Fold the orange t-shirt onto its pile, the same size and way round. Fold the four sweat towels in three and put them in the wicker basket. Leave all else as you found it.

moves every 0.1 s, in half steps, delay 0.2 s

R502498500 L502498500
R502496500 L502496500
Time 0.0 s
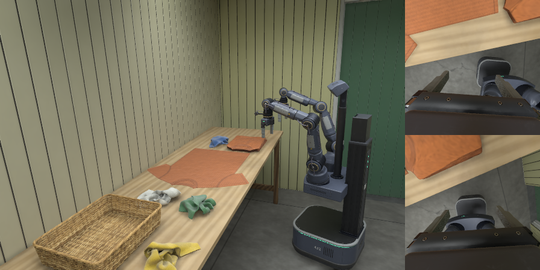C516 R656652840500600500566500575110e726625826 L606657752500600500566500576110e667624709

R502492500e500492500 L502490500e500492500
R504482500e502482500 L504482500e500482500
R504472500e502472500 L504472500e500472500
R502466500e500466500 L502466500e500466500
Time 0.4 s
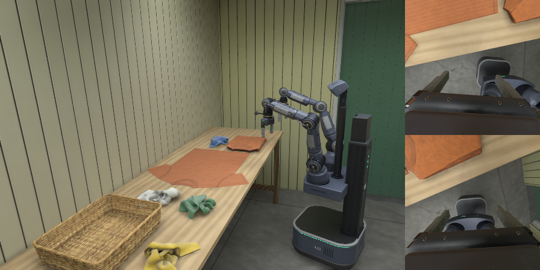C516 R656651840500600500566500576110e726625826 L606656752500600500566500576110e666623709

R502458500e498460500 L502458500e498460500
R502452500e496458500 L502450500e498456502
R502444500e494458500 L502444500e496456504
R502446500e494458500 L504446502e498456502
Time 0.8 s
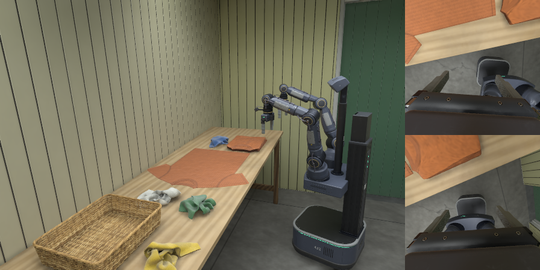C516 R657643840500600500566500576110e726618826 L606648752500600500566500576110e666616709

R502452500e498456500 L502452500e500456500
R504456500e500456500 L502454500e500456500
R504452500e500456500 L502452500e500456500
R504456500e502456500 L504456500e500456500
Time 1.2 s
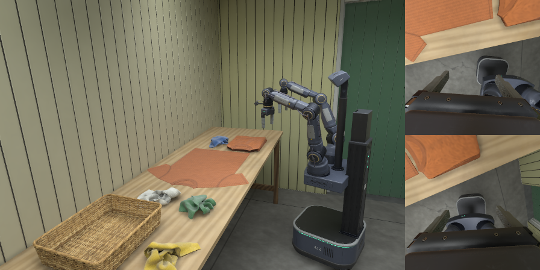C516 R656633840500600500566500576110e725609826 L606638752500600500565500576110e666607710

R502456500e500458500 L504456500e500458500
R502458500e500458500 L502458500e500458500
R502454500e498458500 L502454500e498456500
R502456500e500456500 L502456500e500456500
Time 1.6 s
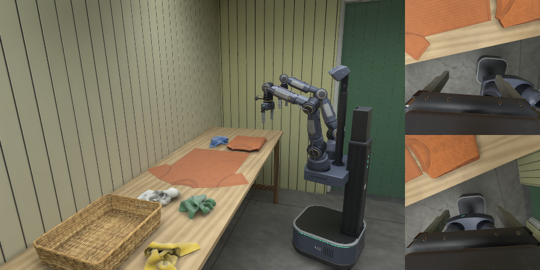C516 R656623840500600500566500576110e726600825 L606628752500600500566500576110e666598710

R502454500e500456500 L502454498e500456500
R504456500e502454500 L504454500e500454500
R504454500e500454500 L504452500e500454500
R504456500e500456500 L504456500e500456500
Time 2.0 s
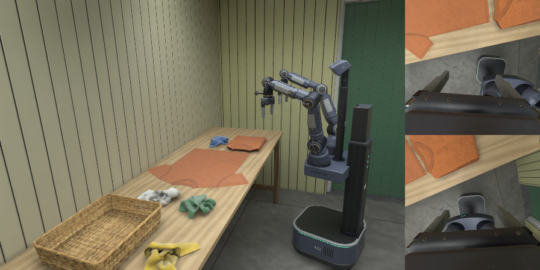C516 R656614840500600500566500576110e725591825 L606619752500600500566500576110e666589710

R502454500e498456500 L502454500e500456502
R502458500e500458500 L502458500e500458500
R502456500e500458500 L502456502e498458500
R504456500e500458500 L502456500e498458500
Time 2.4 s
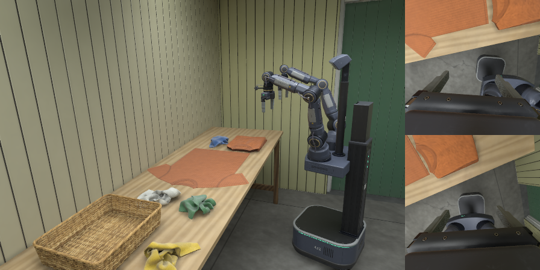C516 R656605840500600500566500576110e726581825 L606610752500600500566500576110e666580710

R504454500e498458500 L504452500e500456502
R504454500e500458500 L504454500e500456500
R502456500e500456502 L504456500e500456500
R502454500e500456500 L502454498e500454500
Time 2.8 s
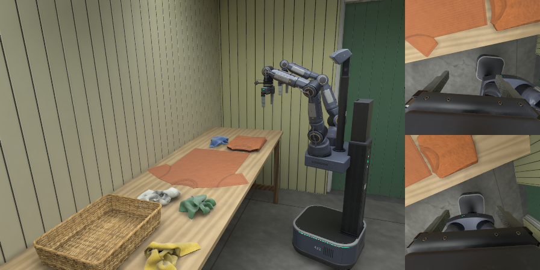C516 R656596840500600500566500576110e725573825 L606601752500600500566500576110e666571710

R502456500e500456500 L502454500e500454500
R504456500e500456500 L504454500e498456500
R504454500e500456500 L502454500e500456500
R504458500e500456500 L504458500e500456500
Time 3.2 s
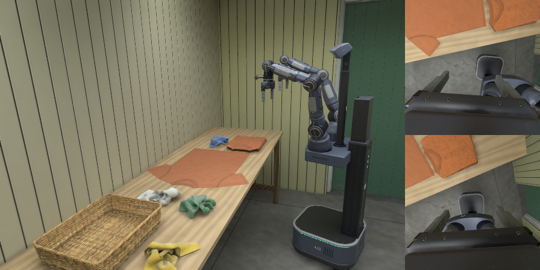C516 R656587840500600500566500576110e725563825 L606592752500600500566500576110e666561710

R502462500e504456502 L504464502e502456498
R504470500e506458502 L504470500e504460498
R504480500e504472502 L502480500e502474500
R504488500e500488500 L502486500e500488500
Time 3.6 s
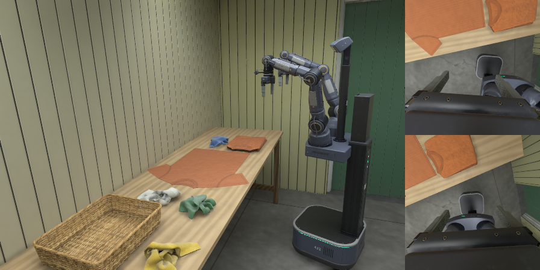C516 R656579840500600500566500575110e726554826 L606584752500600500566500576110e666552709

hold
hold
hold
hold
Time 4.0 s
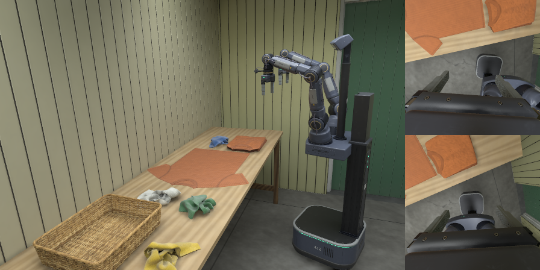C516 R656577840500600500566500575110e727550826 L605582752500600500566500576110e667549709

B501502501
L504498500 B504507503
B508516506
B512525510
B515534513
